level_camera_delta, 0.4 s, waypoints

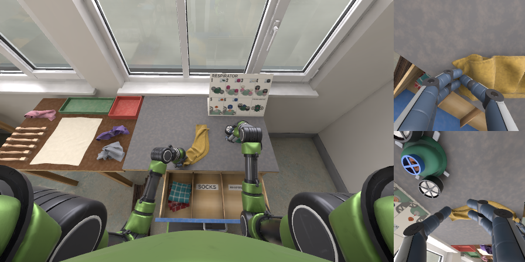R 195 709 428, -27 93 25, -37 14 -92, 29, tips 0 -24 145, 12 22 147, -12 23 147. L -99 822 297, 2 100 1, 82 -2 58, 0, tips 0 9 146, 12 -3 148, -12 -4 147. Base. Head 0 57. Camera 1601, 0 84 54, 100 0 0

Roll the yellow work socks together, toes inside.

R500500500500500500501t500500500i500499500m500501500 L499503499499500500500t500479488i500519490m500515492 B500500500
